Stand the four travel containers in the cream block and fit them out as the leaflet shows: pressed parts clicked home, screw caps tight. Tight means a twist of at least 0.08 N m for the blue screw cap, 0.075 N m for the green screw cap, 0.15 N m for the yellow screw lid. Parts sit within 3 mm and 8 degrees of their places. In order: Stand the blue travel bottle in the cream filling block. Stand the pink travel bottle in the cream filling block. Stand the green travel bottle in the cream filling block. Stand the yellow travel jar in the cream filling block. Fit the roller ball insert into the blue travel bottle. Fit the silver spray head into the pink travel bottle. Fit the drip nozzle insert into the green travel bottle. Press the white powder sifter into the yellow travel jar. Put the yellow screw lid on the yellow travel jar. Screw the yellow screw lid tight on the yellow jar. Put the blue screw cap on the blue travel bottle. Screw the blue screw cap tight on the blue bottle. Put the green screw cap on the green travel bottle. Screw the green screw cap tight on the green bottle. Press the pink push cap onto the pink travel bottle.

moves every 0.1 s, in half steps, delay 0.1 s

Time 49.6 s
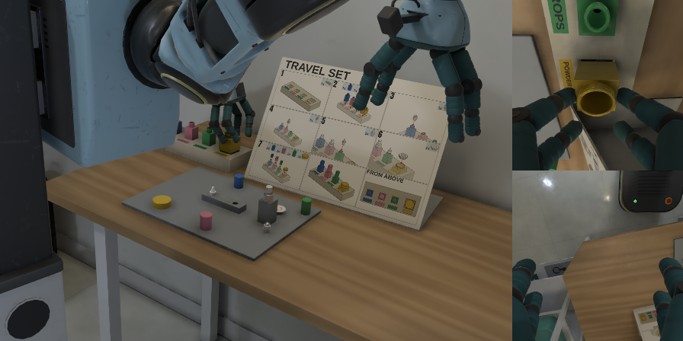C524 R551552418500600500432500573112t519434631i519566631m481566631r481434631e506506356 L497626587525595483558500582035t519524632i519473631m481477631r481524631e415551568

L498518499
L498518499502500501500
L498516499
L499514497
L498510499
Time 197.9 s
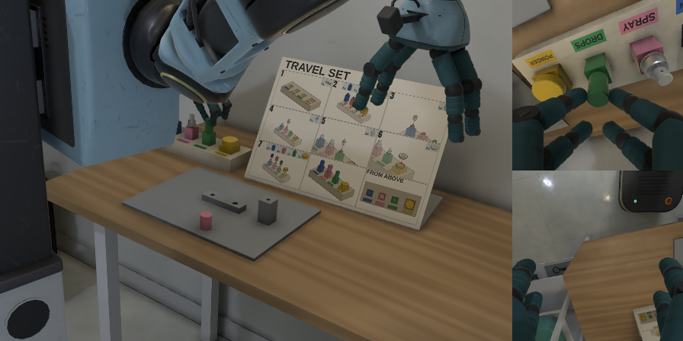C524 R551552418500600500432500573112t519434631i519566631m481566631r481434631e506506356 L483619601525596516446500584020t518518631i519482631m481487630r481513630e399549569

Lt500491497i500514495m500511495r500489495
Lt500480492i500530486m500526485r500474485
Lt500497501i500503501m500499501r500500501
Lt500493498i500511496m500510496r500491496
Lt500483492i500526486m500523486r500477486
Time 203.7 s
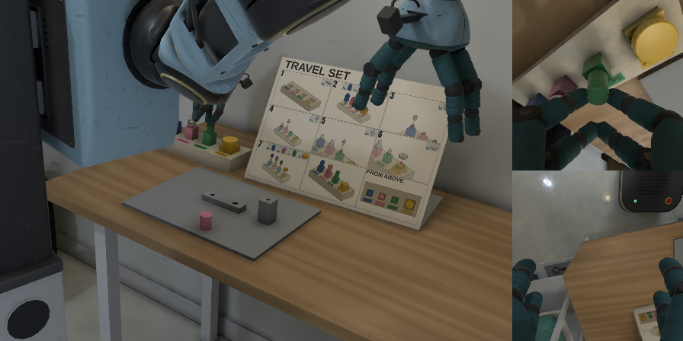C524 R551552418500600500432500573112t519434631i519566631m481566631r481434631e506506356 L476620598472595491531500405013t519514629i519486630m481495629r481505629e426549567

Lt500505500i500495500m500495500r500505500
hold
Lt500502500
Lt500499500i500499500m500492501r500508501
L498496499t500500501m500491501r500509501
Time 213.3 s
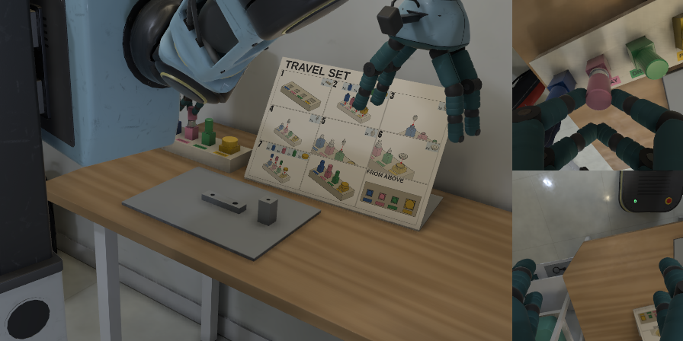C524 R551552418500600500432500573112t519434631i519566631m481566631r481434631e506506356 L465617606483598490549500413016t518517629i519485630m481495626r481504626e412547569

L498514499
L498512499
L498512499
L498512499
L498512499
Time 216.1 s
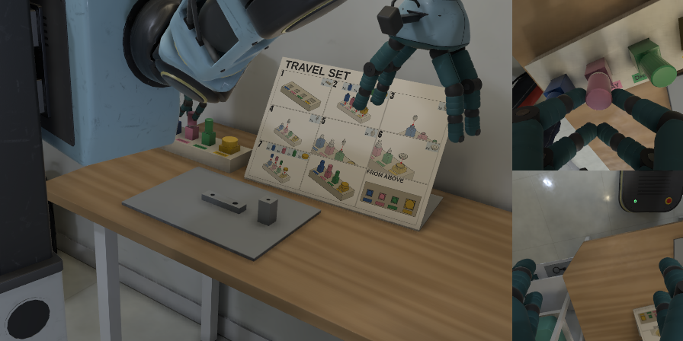C524 R551552418500600500432500573112t519434631i519566631m481566631r481434631e506505356 L465620606483598490549500413021t518519630i519482630m481492627r481506627e412548569

hold
hold
L498496499t500499500i500498500m500493502r500508502
L498484499t500500501m500490503r500511503
L493466496t500505501i500493501m500485504r500516504
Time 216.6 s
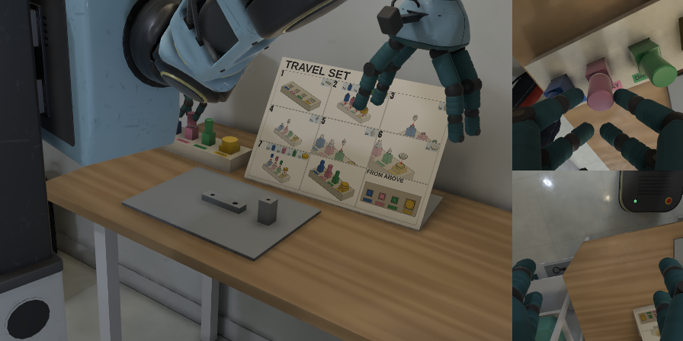C524 R551552418500600500432500573112t519434631i519566631m481566631r481434631e506506356 L465620606483598490549500413027t518522630i519479630m481487628r481512628e412548569

L470442485t500516501i500484501m500477503r500523503
L441422470i500484501r500519502
L415414456i500488500r500514500
L400416449m500493500r500507500
L402428450
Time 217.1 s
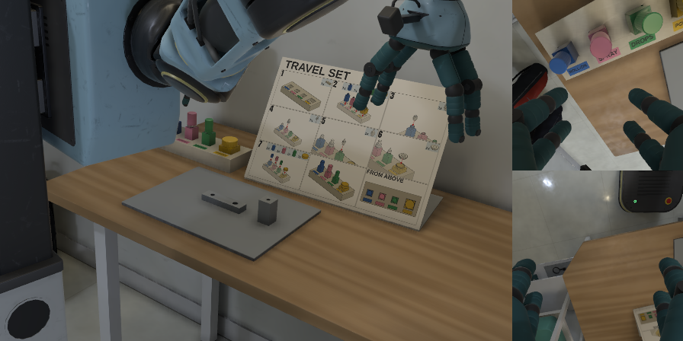C524 R551552418500600500432500573112t519434631i519566631m481566631r481434631e506506356 L455606601484598492548501412057t518537631i519463631m481464631r481536631e400542570

L415440456
L436458467
L457472478
L477484488
hold
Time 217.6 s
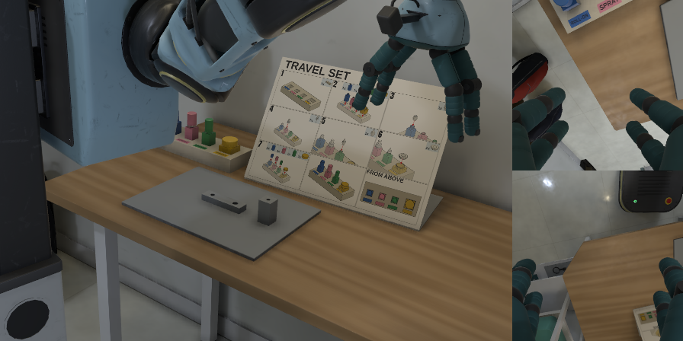C524 R551552418500600500432500573112t519434631i519566631m481566631r481434631e507505356 L440595593484598491548500412059t518538631i519462631m481462631r481537631e381538565

hold
hold
hold
hold
hold
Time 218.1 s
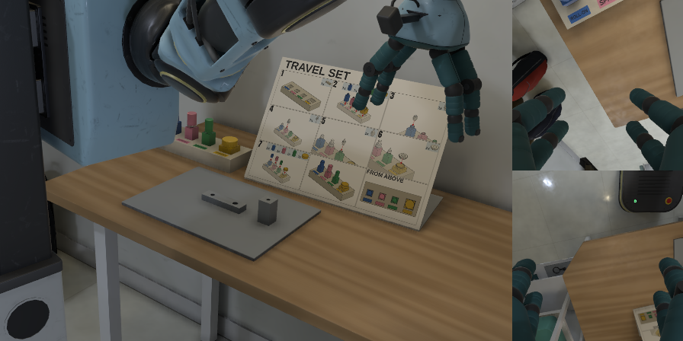C524 R551552418500600500432500573112t519434631i519566631m481566631r481434631e506505356 L439595593483598491549500413059t518538631i519462631m481462631r481537631e380538564

hold
hold
hold
hold
hold
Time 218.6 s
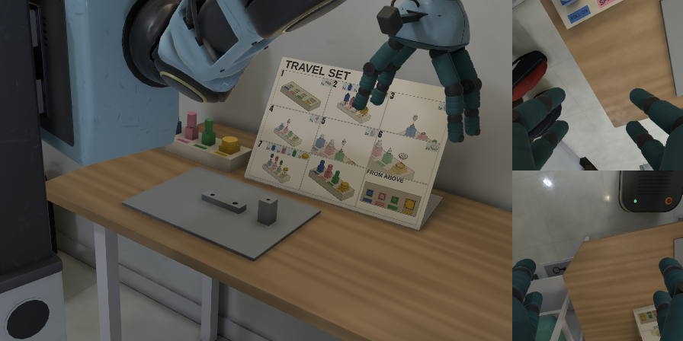C524 R551552418500600500432500573112t519434631i519566631m481566631r481434631e506505356 L439595593483598490549500413059t518538631i519462631m481462631r481537631e380538564

done
